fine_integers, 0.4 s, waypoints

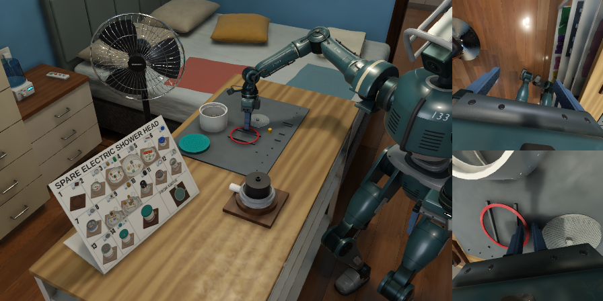R 284 -597 826, 20 19 -96, -73 -63 -28, 18. L 436 276 1037, 1 0 -100, 22 -98 0, 110. Base. Camera 1212 490 1802, -47 -63 -61, -80 60 0
28377,-59659,82611,-26180,12005,-1577,1825,43561,27587,103663,-31221,-3473,-80,11000,0,0,0

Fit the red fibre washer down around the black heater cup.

28389,-59664,82670,-26224,12041,-1566,1550,43628,27551,103708,-31235,-3336,-86,11000,16,-23,0
